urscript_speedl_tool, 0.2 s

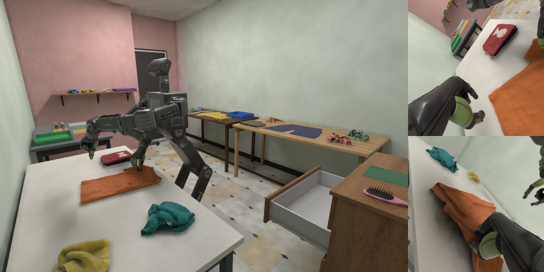R -444 564 1227, -6 97 -24, -18 -25 -95, 0, tips 15 38 123, 21 49 125, 3 45 124, -13 47 122, -28 49 110. L -640 394 1039, -21 96 -16, 59 -1 -81, 17, tips 15 -24 124, 15 -69 125, 7 -43 74, -10 -41 66, -22 -40 59. Base. Camera 1370, -1 27 96, 100 2 0

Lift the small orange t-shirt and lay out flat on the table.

speedl(in_tool([0.000, 0.000, 0.000, 0.00, 0.00, 0.00]), a=5) # right
rq_move(255) # right
set_thumb([0.000, 0.000, 0.000]) # right
set_index([0.000, 0.000, 0.000]) # right
set_middle([0.000, 0.000, 0.000]) # right
set_ring([0.000, 0.000, 0.000]) # right
set_little([0.000, 0.000, 0.000]) # right
speedl(in_tool([-0.015, -0.039, 0.055, 0.02, -0.09, 0.00]), a=5) # left
rq_move(210) # left
set_thumb([0.000, 0.000, 0.000]) # left
set_index([0.000, 0.000, 0.000]) # left
set_middle([0.000, 0.000, 0.000]) # left
set_ring([0.000, 0.000, 0.000]) # left
set_little([0.000, 0.000, 0.000]) # left
set_base([0.000, 0.000, 0.00])
